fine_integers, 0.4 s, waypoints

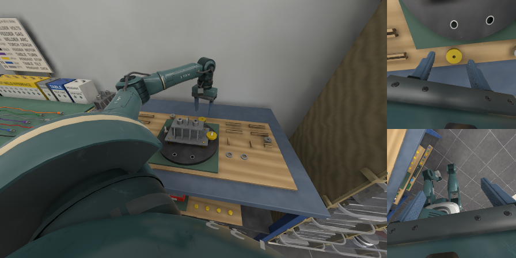R 303 -180 344, 0 0 -100, 0 -100 0, 110. L 495 461 90, -2 -1 -100, -35 94 0, 63. Base. Head 49 40. Camera 85 64 441, 50 58 -64, 76 -65 0
30307,-17984,34363,-31413,0,-8,11000,49510,46125,9021,5484,-30766,37,6336,0,0,0,8566,6967

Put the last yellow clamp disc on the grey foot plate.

30306,-17984,34360,-31415,-1,1,11000,50647,47886,4882,7962,-30323,-13,6336,23,-33,-1,8560,6969
